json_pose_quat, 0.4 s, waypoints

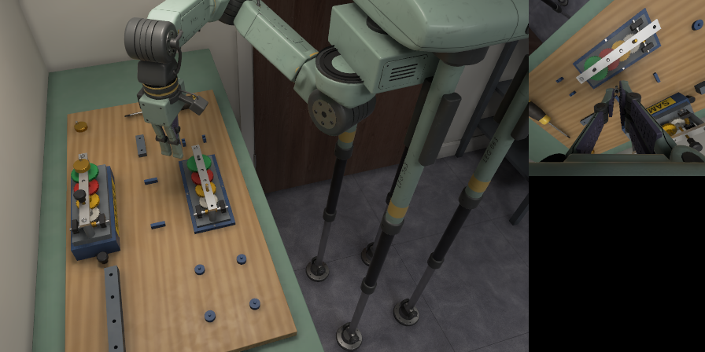R 595 -21 153, 0 0 -100, 59 81 0, 8. Base. Camera 634 658 791, -22 -63 -74, -95 33 1
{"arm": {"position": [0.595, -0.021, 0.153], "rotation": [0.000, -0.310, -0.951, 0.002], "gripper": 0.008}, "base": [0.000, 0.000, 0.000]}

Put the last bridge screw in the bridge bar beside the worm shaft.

{"arm": {"position": [0.572, 0.054, 0.148], "rotation": [0.001, 0.079, -0.997, 0.001], "gripper": 0.000}}
